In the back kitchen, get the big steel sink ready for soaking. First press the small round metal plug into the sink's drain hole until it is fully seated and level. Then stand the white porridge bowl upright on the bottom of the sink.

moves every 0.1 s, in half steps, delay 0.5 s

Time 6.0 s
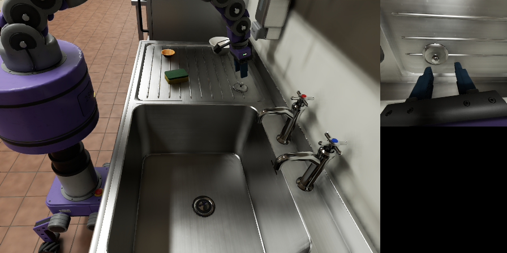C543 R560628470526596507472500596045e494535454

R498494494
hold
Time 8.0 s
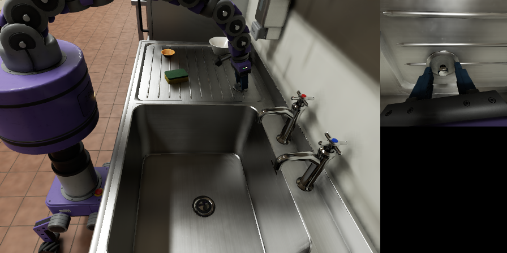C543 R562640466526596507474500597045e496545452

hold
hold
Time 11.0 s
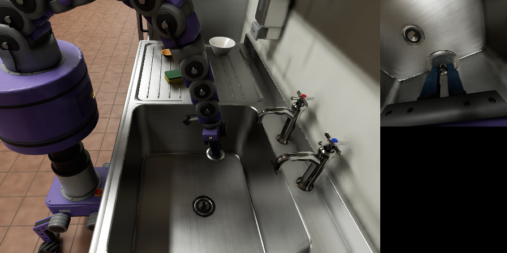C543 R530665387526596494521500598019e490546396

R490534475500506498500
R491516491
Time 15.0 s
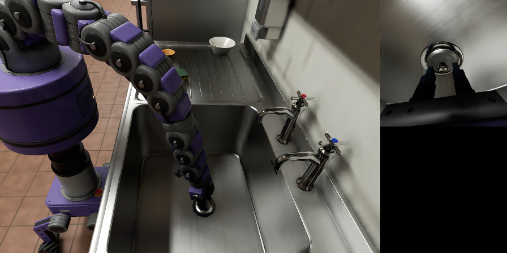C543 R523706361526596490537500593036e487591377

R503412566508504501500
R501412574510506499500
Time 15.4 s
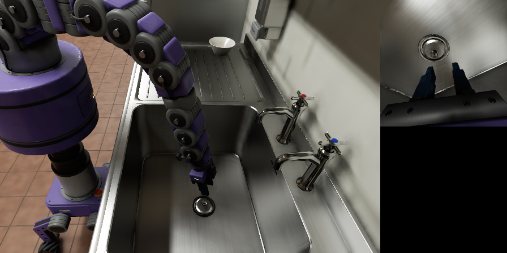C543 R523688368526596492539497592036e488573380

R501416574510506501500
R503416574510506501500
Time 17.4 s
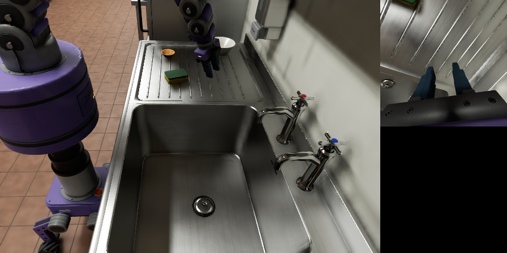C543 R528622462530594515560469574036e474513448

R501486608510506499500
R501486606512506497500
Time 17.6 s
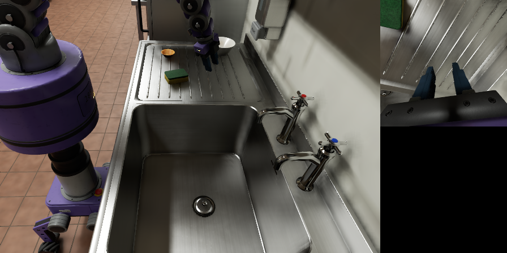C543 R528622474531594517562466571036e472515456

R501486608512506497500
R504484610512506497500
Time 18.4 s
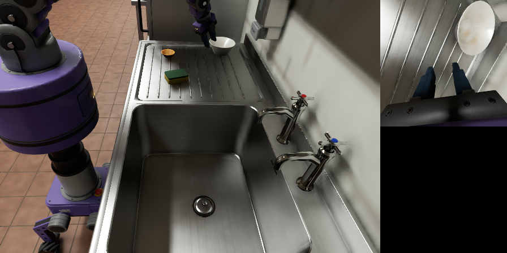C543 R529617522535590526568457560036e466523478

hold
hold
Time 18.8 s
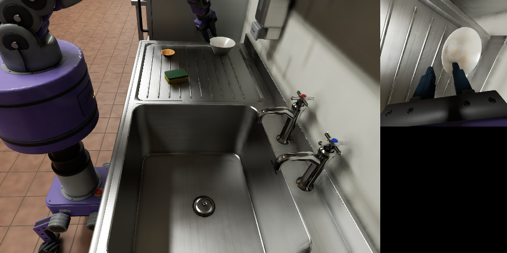C543 R532621539536589528570454555036e470532485

R498496496
hold
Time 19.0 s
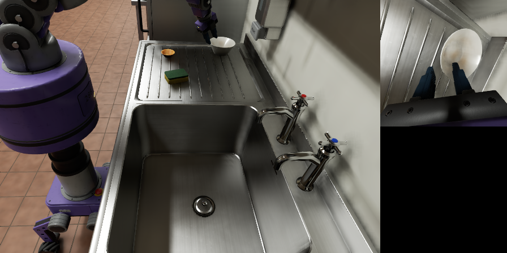C543 R533622540536589529569454555036e472535486

R498496496
hold
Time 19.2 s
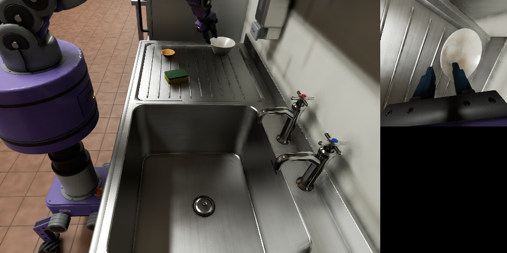C543 R533622540536588529569453555036e471535486

hold
R502508500
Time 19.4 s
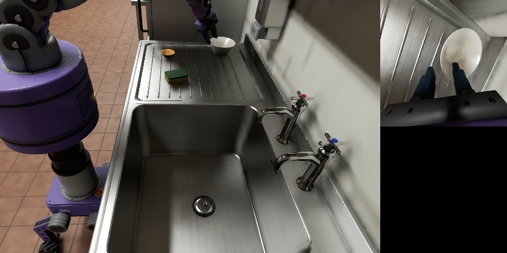C543 R533622539537588529569453555036e471535486

R508522503
R510532505500502500500
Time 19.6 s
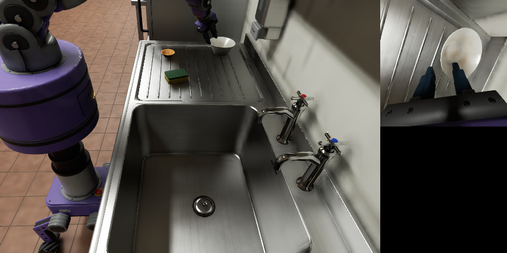C543 R533622539537588529569453555036e471534486

R511536507
R513532509
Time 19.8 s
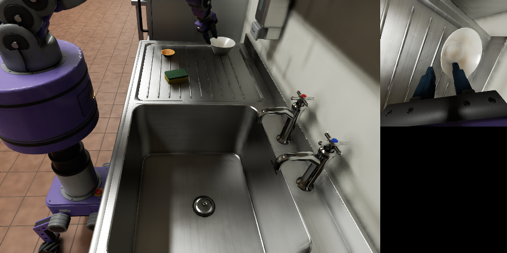C543 R533622539537588529569453555036e471534486

R515530509
R513528509
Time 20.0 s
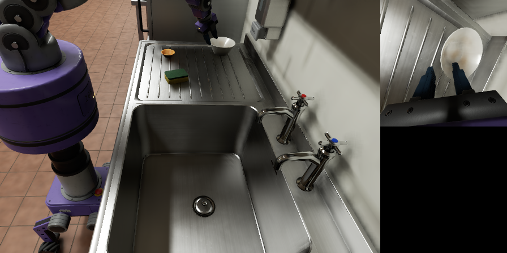C543 R533624540537588529569453555036e472535486

R507520508
R504510502
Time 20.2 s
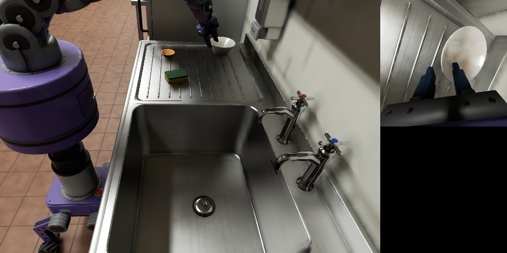C543 R535628540536589528570454555036e474539486

hold
hold
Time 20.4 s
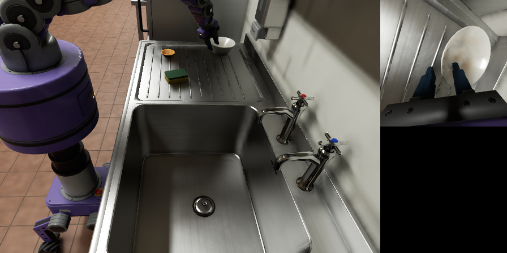C543 R537632541536589528570454555036e475544487

R498494498502500500464
hold
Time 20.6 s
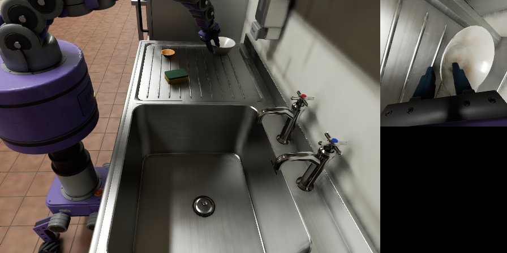C543 R538636543536589528570454555036e477549488

hold
hold
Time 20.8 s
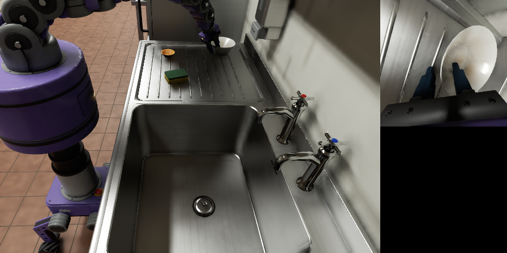C543 R539637543537589528570454555036e477551488

hold
hold
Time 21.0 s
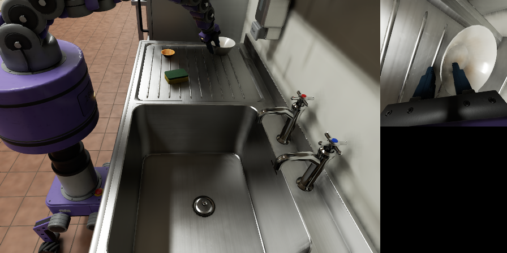C543 R538637543537589529570453555036e477551488

hold
hold
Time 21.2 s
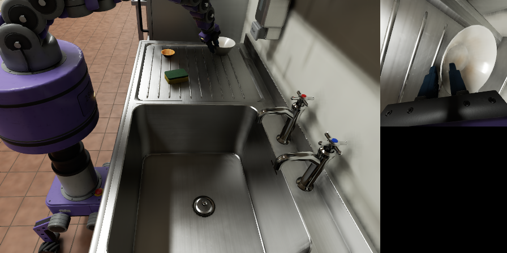C543 R538637543537588529570453554020e478551488

R494476494
R487454489
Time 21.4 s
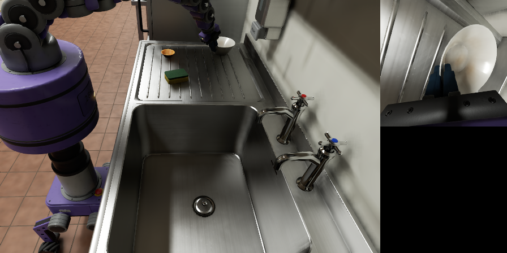C543 R538637543537588529570453554008e478551488

R480428475
R475416456
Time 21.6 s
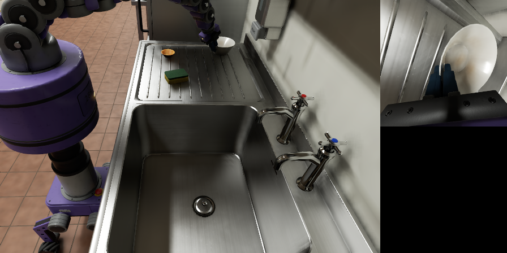C543 R538637543536588529570453554007e478551488

R475424432500506500500
R474444414498512502500
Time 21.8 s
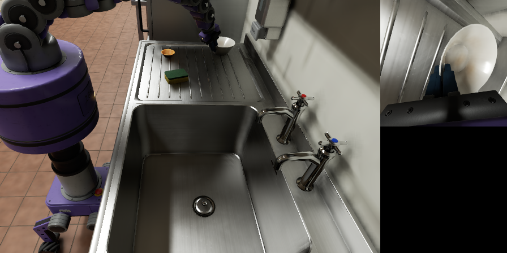C543 R538636543536589529570454554007e478551488

R477462399498516502500
R478476391498516500500e466452474
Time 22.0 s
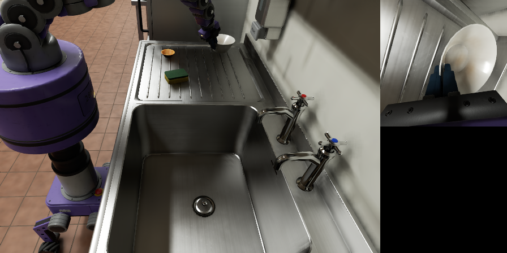C543 R537631541537588529570453554007e476546487

R480486387500516500500
R480494385500516500500
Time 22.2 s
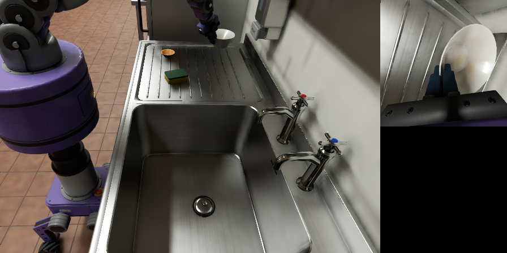C543 R535622536537588529570453554007e473536485

R482494385498516500500
R480496383498516500500
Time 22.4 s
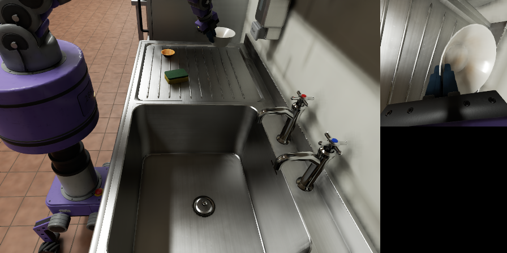C543 R533617526539588527573453550007e469527482

R482492385498516500500
R482494383498518500500
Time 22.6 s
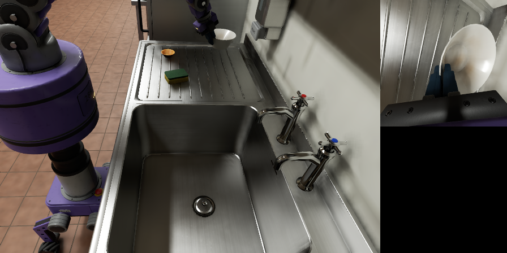C543 R531615515541588525575452545007e465521479

R482498381498518500500
R482498383498516500500
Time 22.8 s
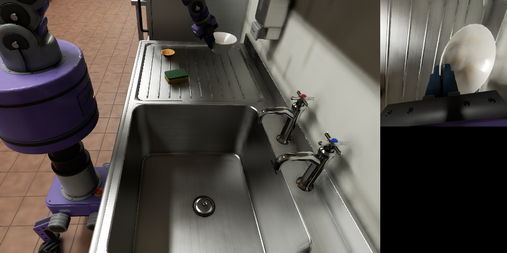C543 R529615502542588523578452540007e464516475

R480496385498516500500
R480496385500516498500
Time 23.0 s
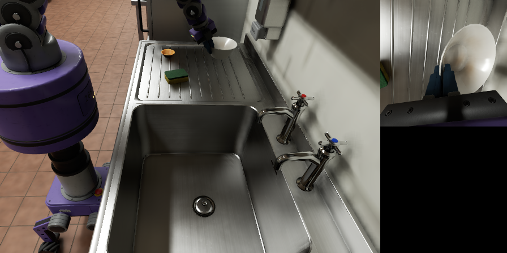C543 R527615490543588521580453536007e465512469

R480498385500516500500
R482498383498516500500
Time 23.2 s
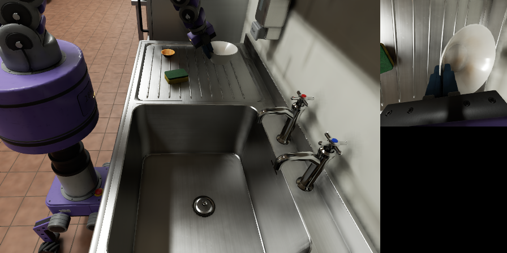C543 R525615478544588517583453531007e466509461

R480498383498516500500
R480498385500516500500
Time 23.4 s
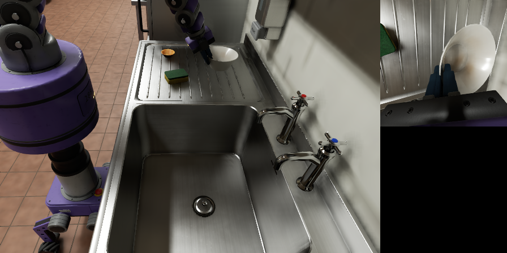C543 R523615466545588514584453526007e467507451

R484506387500518500500
R484520387498518500500
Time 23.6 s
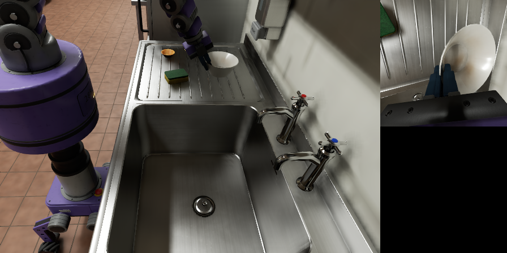C543 R521615454546588512586453521007e467505440

R484536391498518500500
R487550399500518500500
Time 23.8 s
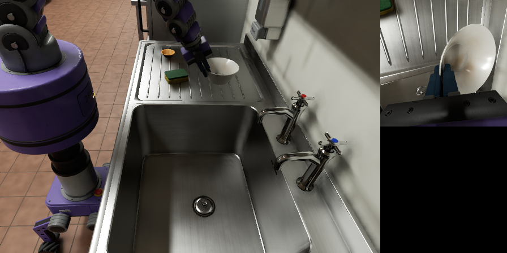C543 R520616442546588509587453516007e467505430

R494564412500512498500
R499576426498506498500
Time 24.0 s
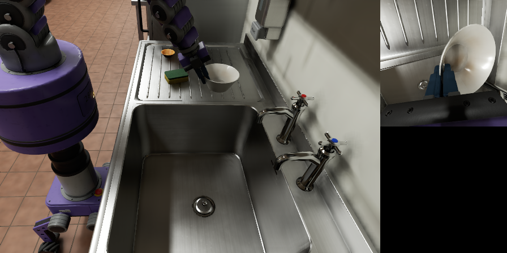C543 R518615430547588507588453511007e466504420

R500592444
R505598458
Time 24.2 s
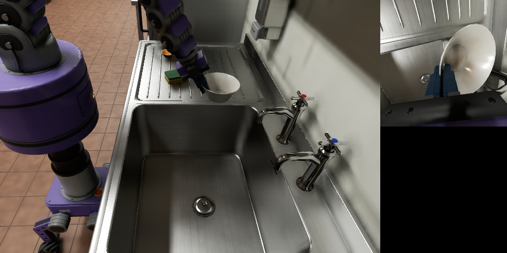C543 R517619418547588503588453505007e466506410

R506602470
R508602477500500498500
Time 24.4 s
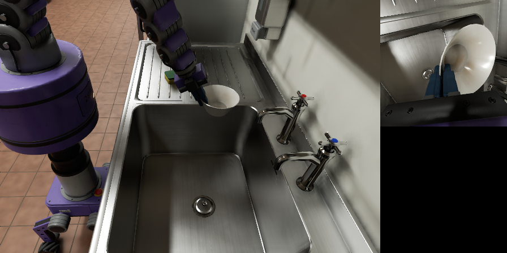C543 R516625408547588500588453499007e466511400

R509604483
R509604483e507606516
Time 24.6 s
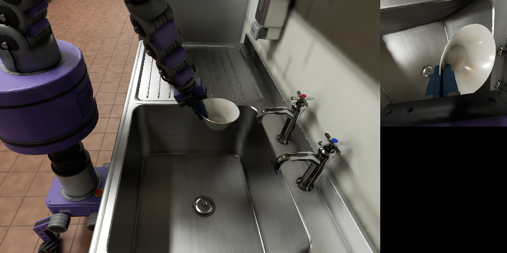C543 R516634401547588499588453498007e468520391

R505590486e510590531
R503576488e520572535
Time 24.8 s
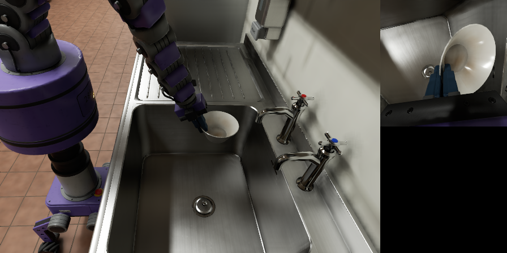C543 R518646397547588499588453498007e470531385

R503568488498500498500e538564531
R507578489e548572531
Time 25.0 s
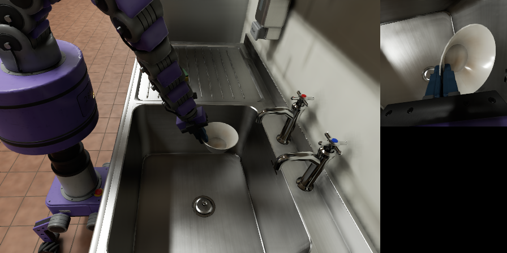C543 R519657395546589500589454498007e471543382

R509586489
R506574494
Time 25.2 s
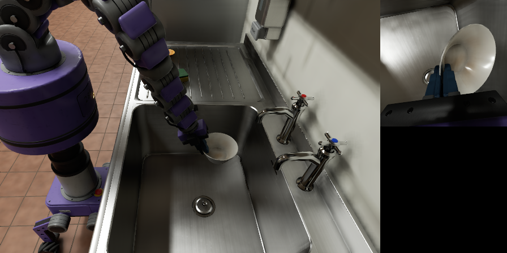C543 R520669392546589500589454498007e472554383

R502548498
R500520500
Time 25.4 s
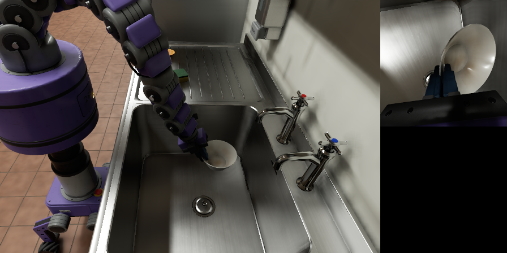C543 R521677391547588499588453498007e473562386

hold
hold
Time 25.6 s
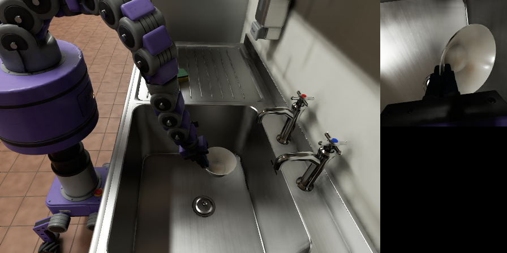C543 R522686389547589499588453498007e478569389

hold
hold
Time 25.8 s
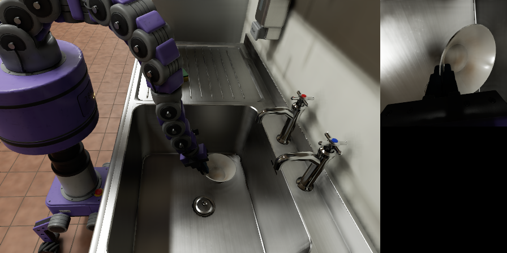C543 R523694389546589499589454498007e483577392

hold
hold
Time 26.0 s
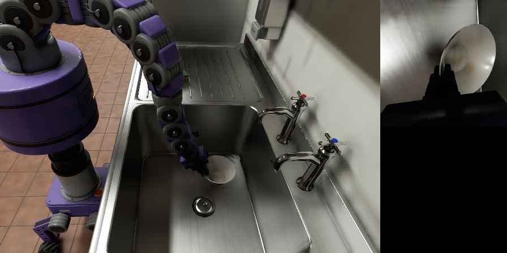C543 R523696388547588499588453498007e483580392

R498496502
hold
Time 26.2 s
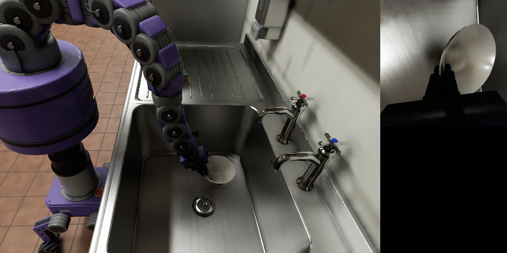C543 R523696388547588499588453498007e483580392

R498496502
hold
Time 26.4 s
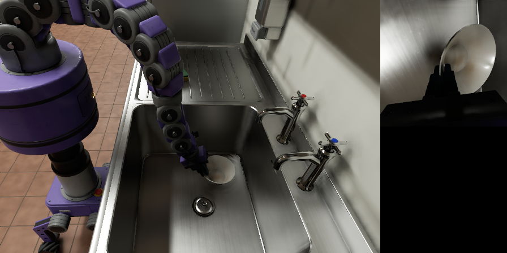C543 R523696388547588499588453498007e483580392

hold
R498510500502500498500
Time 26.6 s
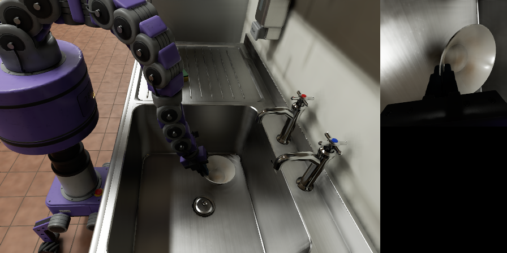C543 R523696388547588499588453498007e483580392

R498524500
R498534500502500496500
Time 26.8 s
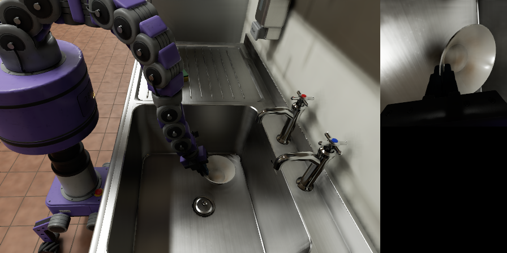C543 R523696389547588499588453498007e483581393

R500530500502500496500
R498522502
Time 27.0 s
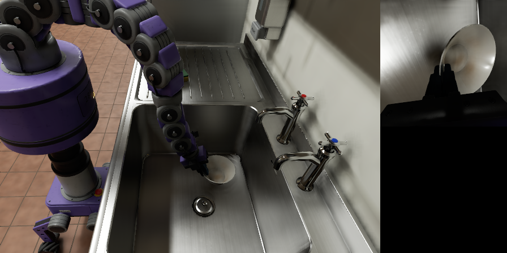C543 R523696389547588499588453498007e483581393

R496514502502500498500
R498508502
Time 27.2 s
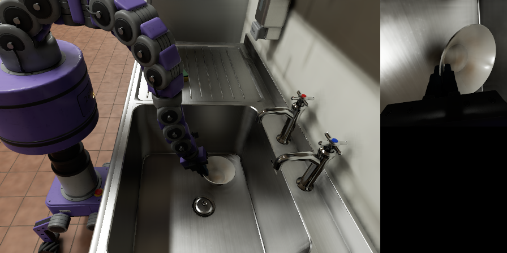C543 R523698389547588500588453498007e484582393

R498504502
R500502502
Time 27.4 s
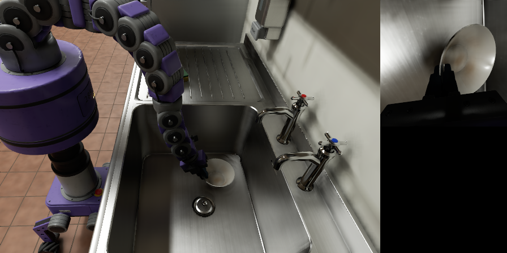C543 R523702388548588500588452498007e484586393

R500502502
hold
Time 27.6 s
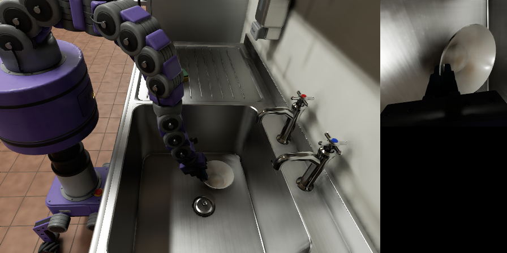C543 R523705388548588500588452498007e484589393

hold
R498496500
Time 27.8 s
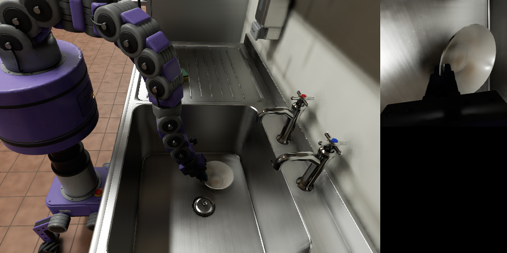C543 R523706388549587501587452497007e484591393

hold
hold
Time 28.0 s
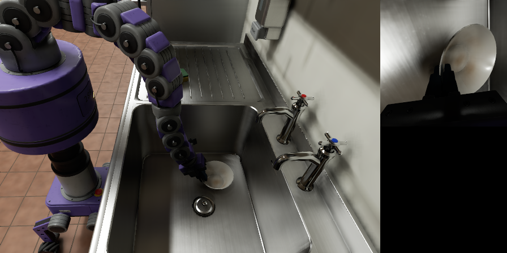C543 R523706388549587501587451497007e484591393

R500496500500500498500
R500498500500500500525
